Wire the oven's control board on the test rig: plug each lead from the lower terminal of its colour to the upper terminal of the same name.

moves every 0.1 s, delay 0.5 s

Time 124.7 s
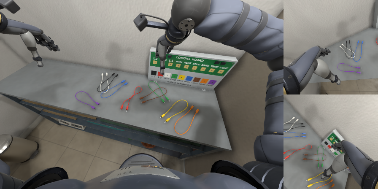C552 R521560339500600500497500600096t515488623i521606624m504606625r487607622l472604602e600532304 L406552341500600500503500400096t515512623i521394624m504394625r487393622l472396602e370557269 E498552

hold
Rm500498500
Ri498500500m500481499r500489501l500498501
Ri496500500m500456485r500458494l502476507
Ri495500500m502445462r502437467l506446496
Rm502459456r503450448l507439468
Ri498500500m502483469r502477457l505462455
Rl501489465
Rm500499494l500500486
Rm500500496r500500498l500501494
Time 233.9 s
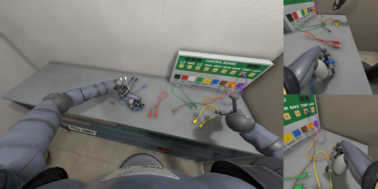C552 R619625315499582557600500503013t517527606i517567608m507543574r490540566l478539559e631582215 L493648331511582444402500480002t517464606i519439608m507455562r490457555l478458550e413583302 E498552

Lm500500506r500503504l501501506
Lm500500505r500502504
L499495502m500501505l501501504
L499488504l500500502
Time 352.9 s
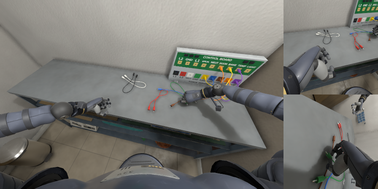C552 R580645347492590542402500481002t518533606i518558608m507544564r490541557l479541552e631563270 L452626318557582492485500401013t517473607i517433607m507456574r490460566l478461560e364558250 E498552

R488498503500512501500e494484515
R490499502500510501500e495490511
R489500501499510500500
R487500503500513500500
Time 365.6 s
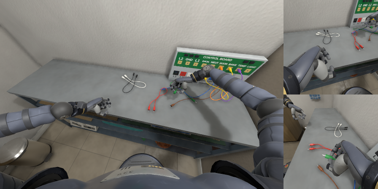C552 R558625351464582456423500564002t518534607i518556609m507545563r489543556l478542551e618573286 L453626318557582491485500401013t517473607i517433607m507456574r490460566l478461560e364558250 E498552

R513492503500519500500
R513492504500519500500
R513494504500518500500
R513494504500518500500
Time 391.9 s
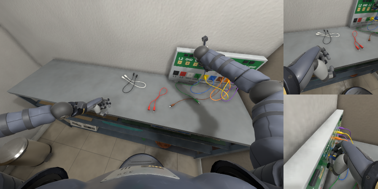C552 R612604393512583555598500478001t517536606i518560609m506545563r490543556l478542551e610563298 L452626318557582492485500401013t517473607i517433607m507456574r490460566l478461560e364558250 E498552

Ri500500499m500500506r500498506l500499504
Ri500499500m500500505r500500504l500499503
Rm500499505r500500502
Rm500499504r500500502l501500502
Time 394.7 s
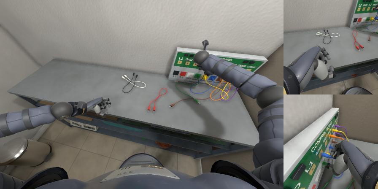C552 R611606386513582556597500477000t517536606i519555608m506544574r490540566l479539560e615565293 L453626318557582492485500401013t517473607i517433607m507456574r490460566l478461560e364558250 E498552

R500499503i501489493m500500497r500500497
R500499505t501511494i501488493m500500497l501501498
R500499507t502513493i503486492m500500497r500500497l500500498
R501499508t503515491i503484490m500500497l500500498
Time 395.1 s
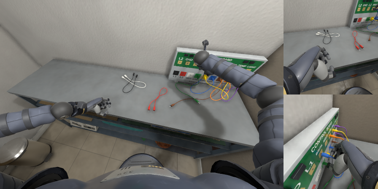C552 R611606386513582556597500477000t518537606i520553607m507544573r490540564l479539558e615565293 L453626318557582492485500401013t517473607i517433607m507456574r490460566l478461560e364558250 E498552

R501499509t503517489i503483488m500500497r500501497l500500498
R501500510t503519488i504481487m500500497l500501498
R500500512t504521487i505480485m500500497r500501498l500501498
R499499513i505480486r500501498l500501498
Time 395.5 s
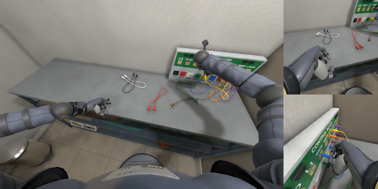C552 R611606387513582556597500477000t517538605i520553607m507544569r490540561l479540556e614565294 L453626318557582492485500401013t517473607i517433607m507456574r490460566l478461560e364558251 E498552

R499499514500499500500m500501498
R500499514r500501499l500501499
L500502504
hold
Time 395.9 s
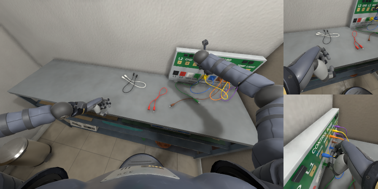C552 R612606388513582556597500477000t517539604i519552606m507544566r490541559l479540553e614565295 L453626318557582492485500401013t517473607i517433607m507456574r490460566l478461560e364558251 E498552

Rr499501499
L500502504
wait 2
R500499514499499496500t505524484i506476482
R500500515498499493500t505524483i506476481e490495510
R500500516498499492500
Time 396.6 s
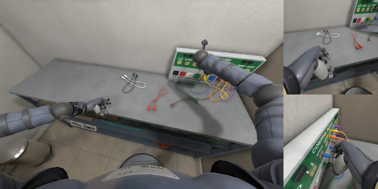C552 R612606389513582556597500477000t517539604i519553606m507545563r490543556l478542551e613565296 L453625319557582492485501401013t517473607i517433607m507456574r490460566l478461560e364558252 E498552

R499499516499499494500t505524483
R499499516500499503500 L501502505
R500499516502499512500
R500499516503499516500
R500499516503498514500
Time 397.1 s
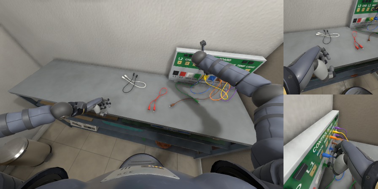C552 R612606389518582555597495477000t517540603i519553606m507545563r489543556l478542551e612565297 L452626319557582492485501401013t517473607i517433607m507456574r490460566l478461560e364558252 E498552

R500499516501498503500
R499497513498499493500
R499496512498499492500
R499495511t505522485
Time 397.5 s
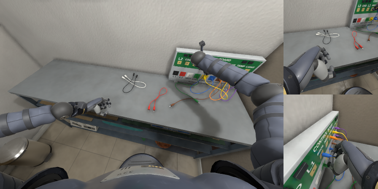C552 R612606389518582555597494476000t517540603i519553605m507545563r489543556l478542551e612565297 L453626319557582492485501401013t517473607i517433607m507456574r490460566l478461560e364558252 E498552

hold
Ri506475481
hold
hold
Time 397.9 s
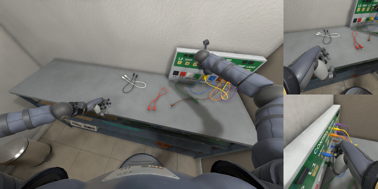C552 R612607390511582556597503477000t517541602i519553605m507545563r489543556l478542551e613565296 L453626318557582492485500401013t517473607i517433607m507456574r490460566l478461560e364558251 E498552

R499495505t504519488i505478485
R498496501t504517490i505480487
R498496500t503511494i503486491m500500502r500499502l501499501
Rt501499501i500500498m500500504r500499504l501497503
Rt501490503i499510501m500497508r501498508l501498507
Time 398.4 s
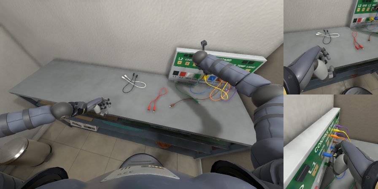C552 R612607390514582556597500477000t517541602i519553606m507545563r489543556l478542551e612565296 L453626318557582492485500401013t517473607i517433607m507456574r490460566l478461560e364558251 E498552

Rt501488504i498512501m500499509l500499505
Rt501489503i499510501m499500508l500500503
Rt500496501i499505501m499501506r500500502l500500502
R502501500i500501500m499501504r500500502
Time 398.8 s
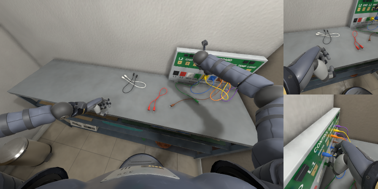C552 R611606388513582556597500477000t517541603i519553607m507545564r490542557l478541552e613565294 L452626318557582492485500401013t517473607i517433607m507456574r490460566l478461560e363558250 E498552

R502500498t500498499i500501500m500501503
R499494490l501500501
R494488481e512494489
R489488469500497500500m500500499e518491483
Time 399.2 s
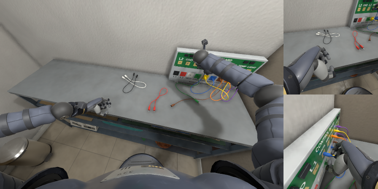C552 R611606388513582556598500478011t518529607i517566608m506543573r490540564l478539557e613565294 L453626318557582492485500401013t517473607i517433607m507456574r490460566l478461560e364558250 E498552

R486493458500495500500t499500500m500500498
R484503452500493500500
R482512452499493500500
R481519453499493501500
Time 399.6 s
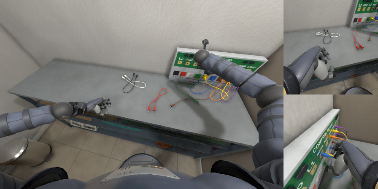C552 R611604386513582556598500478014t518527606i517567608m506544577r490540566l479539559e614565293 L453626318557582491485500401013t517473607i517433607m507456574r490460566l478461560e364558250 E498552

R480523455500492501500
R481526456500492500500
R481528458499492500500e509503482
R482529460499493500500e507504485
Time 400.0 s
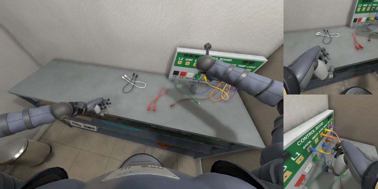C552 R604603368509581557599500486014t517527606i517567608m506544575r490540566l479539559e623563284 L453626318557582491485500401013t517473607i517433607m507456574r490460566l478461560e364558250 E498552

R484528464500494500500e505505488
R486525470500496500500
R489520477
R494511487499499501500
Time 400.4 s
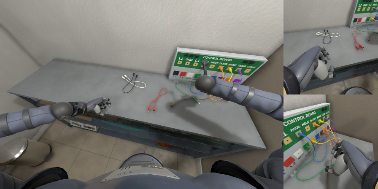C552 R597611351503581558600500495014t517527606i517567608m506544575r490540566l479539559e629565273 L453626318557582491485500401013t517473607i517433607m507456574r490460566l478461560e364558250 E498552

R498504496
hold
R500500500
hold
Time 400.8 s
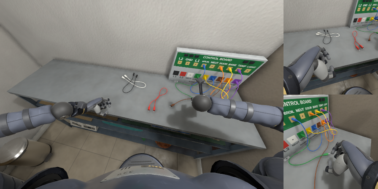C552 R589623336498582558600500504014t517527606i517567608m506544575r490540566l479539559e631567268 L453626318557582492485500401013t517473607i517433607m507456574r490460566l478461560e364558250 E498552

B500500506
B500500516
B500500529
R498499501 L498500499 B500500540
B500500549
B500500558
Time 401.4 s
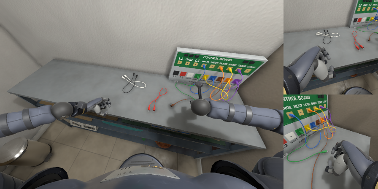C552 R588626332497582557600500505014t517527606i517567608m506544575r490540566l479539559e631568267 L453626318557582492485500401013t517473607i517433607m507456574r490460566l478461560e364558250 E498552

B500500565
R499500500 B500500572
B500500576
L499500500 B500500579
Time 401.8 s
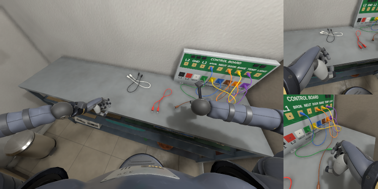C552 R588626332497582557600501505014t517527606i517567608m506544575r490540566l479539559e631568267 L452626318557582491485500401013t517473607i517433607m507456574r490460566l478461560e364558250 E498552

B500500579
B500500579
B500500577
B500500573
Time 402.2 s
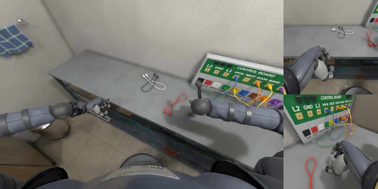C552 R587626333497582557600501505014t517527606i517567608m506544575r490540566l479539559e629568271 L452626318557582491485500401013t517473607i517433607m507456574r490460566l478461560e363558246 E498552

B500500567
B501500559
B501500550
R501500500 L501500500 B500500541
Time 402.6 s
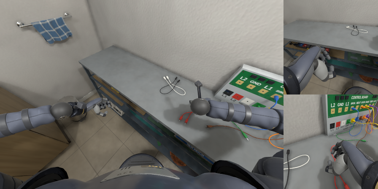C552 R587626333497582557600500505014t517527606i517567608m506544575r490540566l479539559e629568272 L452626318557582491485500401013t517473607i517433607m507456574r490460566l478461560e363558245 E498552

B500500531
R501500499 B500500519
R501500499 L501499500
R502500499 L502500501
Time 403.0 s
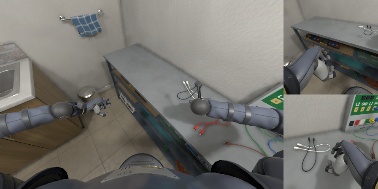C552 R587625333497582557600500505014t517527606i517567608m506544575r490540566l479539559e631569268 L452626318557582492485500401013t517473607i517433607m507456574r490460566l478461560e364558250 E498552

hold
hold
hold
hold
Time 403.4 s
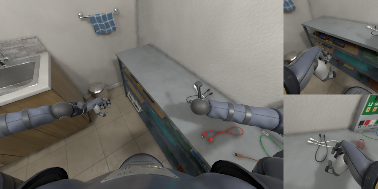C552 R587625333497582557600500505014t517527606i517567608m506544575r490540566l479539559e631568268 L452626318557582492485500401013t517473607i517433607m507456574r490460566l478461560e364558250 E498552

R507499507
R515498516
R522498524
R526500530
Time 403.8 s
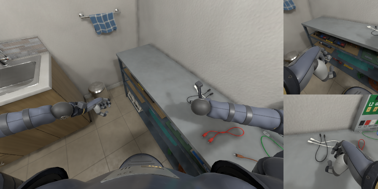C552 R588626332497582557600501505014t517527606i517567608m506544575r490540566l479539559e631568267 L453626318557582491485500401013t517473607i517433607m507456574r490460566l478461560e364558250 E498552

R529502534
R530504537500501500500
R529507539
R527510538
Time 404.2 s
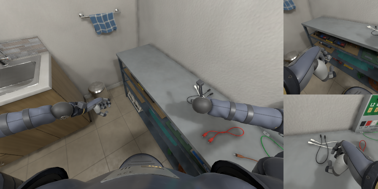C552 R591625336497582557600500505014t517527606i517567608m506544575r490540566l479539559e632567266 L453626318557582492485500401013t517473607i517433607m507456574r490460566l478461560e364558250 E498552

R523512536e493503514
R519514533e490505518
R513515527501500499500
R508516520
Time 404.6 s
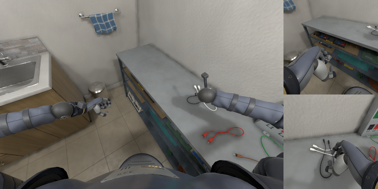C552 R603626350497582557600501504014t517527606i517567608m506544575r490540566l479539559e632566266 L453626318557582492485500401013t517473607i517433607m507456574r490460566l478461560e364558250 E498552

R503513514
R501509509
R500505505
hold
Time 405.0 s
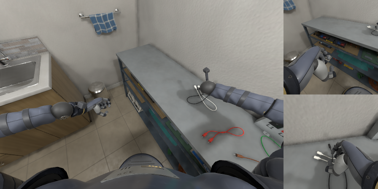C552 R613631365497582557600501504014t517527606i517567608m506544575r490540566l479539559e629568272 L452626318557582492485500401013t517473607i517433607m507456574r490460566l478461560e364558250 E498552

hold
hold
hold
Rt499492501i499508500
